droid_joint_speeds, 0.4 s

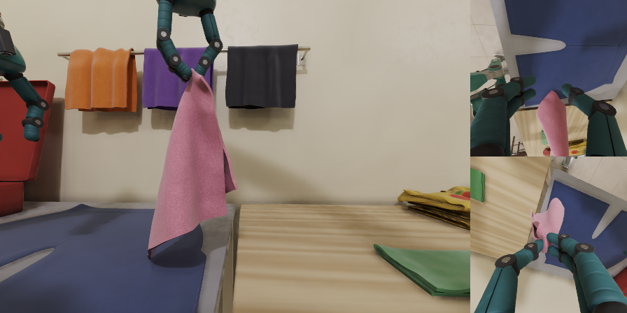R joints 154 24 -86 61 120 -98 -46, 484 110 1092, 10 -1 -100, -44 90 -5, 2, tips 0 -14 147, 12 5 147, -12 5 146. L joints 112 110 -64 114 -65 88 35, 441 363 994, 16 -16 -98, 99 3 15, 40, tips 0 29 145, 12 -28 147, -12 -28 146. Torso joints 364. Base. Head 6 0. Camera 182 9 959, 100 10 0, 10 -100 0

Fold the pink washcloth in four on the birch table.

[0.08, 0.11, -0.11, -0.06, -0.08, -0.13, -0.10, 1.00, 0.000, 0.000, 0.000, 0.000, 0.000, 0.000, 0.000, 0.000, 0.000, 0.00, 0.00, 0.00, 0.00, 0.00, 0.00, 0.00, 0.68, 0.000, 0.000, 0.000, 0.000, 0.000, 0.000, 0.000, 0.000, 0.000, 0.000, 0.000, 0.000, 0.000, 0.00, 0.00]
